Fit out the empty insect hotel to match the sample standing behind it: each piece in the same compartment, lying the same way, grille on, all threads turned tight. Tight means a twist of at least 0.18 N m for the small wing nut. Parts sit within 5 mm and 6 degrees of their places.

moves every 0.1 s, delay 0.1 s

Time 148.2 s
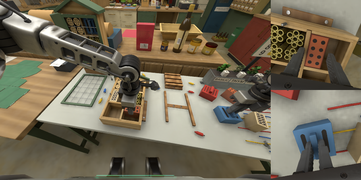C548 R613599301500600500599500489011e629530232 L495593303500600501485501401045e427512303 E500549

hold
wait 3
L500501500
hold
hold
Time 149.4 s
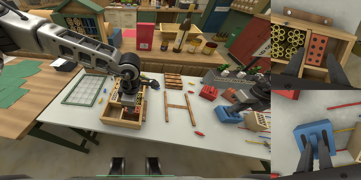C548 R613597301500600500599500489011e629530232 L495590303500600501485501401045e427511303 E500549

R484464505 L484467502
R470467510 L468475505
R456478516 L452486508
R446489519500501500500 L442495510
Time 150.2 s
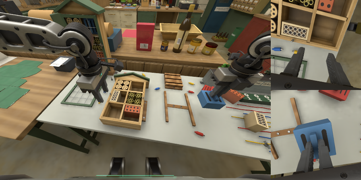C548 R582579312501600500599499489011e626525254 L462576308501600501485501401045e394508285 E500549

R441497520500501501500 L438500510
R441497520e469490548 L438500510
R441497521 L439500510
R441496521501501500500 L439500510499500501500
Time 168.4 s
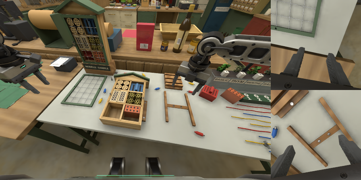C548 R562585325499600500580501440089e615523276 L393576319500600500485500401045e371522250 E500549

R563500503500511499500
R563500503500511499500
R562500503500511500500
R562500503500511500500e507500482
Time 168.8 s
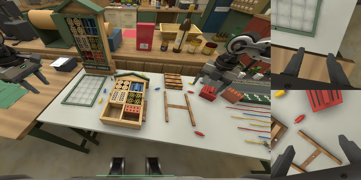C548 R589585327500600500569500427089e622525263 L393576319500600500485500401045e371522250 E500549

R563500503500511499500e505499487
R563499504500510499500e503501491
R561500503500509500500e501501497
R555501503500508500500
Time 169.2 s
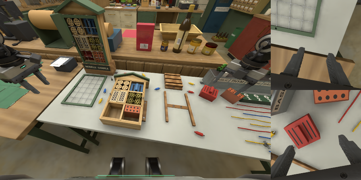C548 R616585328500600500556500417089e625526257 L393576319500600500485500401045e371522250 E500549

R546502503500507499500
R531505503
R516507502500502499500
R506505501
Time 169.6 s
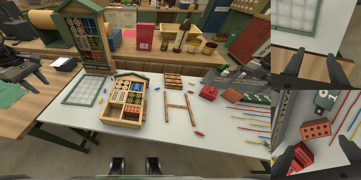C548 R636586329499600500548500412089e624526258 L393576319500600500485500401045e371522250 E500549

hold
hold
hold
R500506501
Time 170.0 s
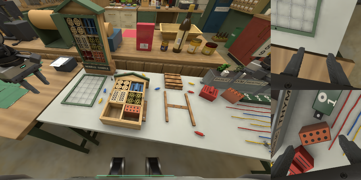C548 R638587329500600499547500412089e624527259 L393576319500600500485500401045e371522250 E500549

R500512501
R500519501
R500523501
R500520501
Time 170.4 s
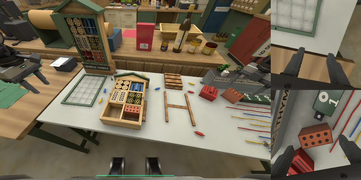C548 R638592330500600500547500412089e624528260 L393576319500600500485500401045e371522250 E500549

R500513500
R500506500
hold
hold
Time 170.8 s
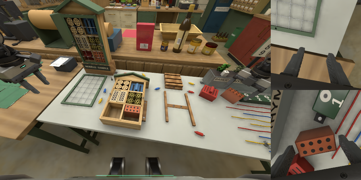C548 R638598330500600500547500412089e624529261 L393576319500600500485500401045e371522250 E500549

R500500500500500500476
hold
hold
hold
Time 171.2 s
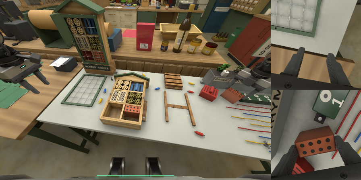C548 R638598330500600500547500412074e624529261 L393576319500600500485500401045e371522250 E500549

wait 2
R500494500
R500487500
R499474500
R495464499501499500500
R483462496501497500500
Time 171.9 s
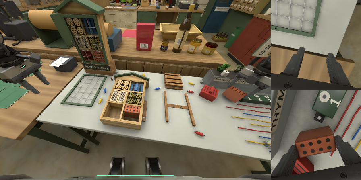C548 R638593330500600499547499412074e624528260 L393576319500600500485500401045e371522250 E500549

R468467492500494500500
R453479489499492500500
R443490486499491500500
R439495484500489501500e502498491
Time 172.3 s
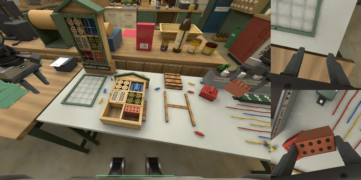C548 R625579327501600500554500416074e626526255 L393576319500600500485500401045e371522250 E500549

R438496484500489501500e501497496
R437497484500489501500e499497503
R437498484499488501500e497497510
R437498485499488501500e494493517
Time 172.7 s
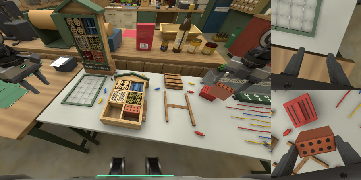C548 R599577320501600501567500426074e626525253 L393576319500600500485500401045e371522250 E500549

R437498485499488500500e491493524
R437497484500487500500e489493527
R437498484500487501500e484491532
R437498484499487501500
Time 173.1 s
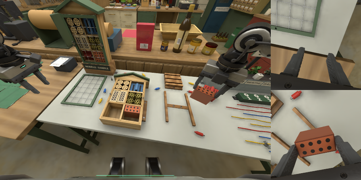C548 R572576313501600500579499439074e623522262 L393576319500600500485500401045e371522250 E500549

R437497484499487501500
R437497485500488501500
R437498485500488501500
R437498484500488500500e454487543
